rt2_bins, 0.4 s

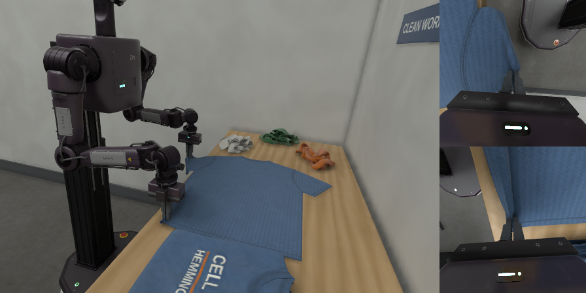R 427 -251 828, 0 0 -100, 100 0 0, 3. L 306 250 828, 0 -1 -100, -100 0 0, 4. Base. Camera 768 -939 1372, -23 91 -36, 96 27 7

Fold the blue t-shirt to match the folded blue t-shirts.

0 95 128 129 128 128 128 255 95 128 128 128 128 128 255 128 128 128
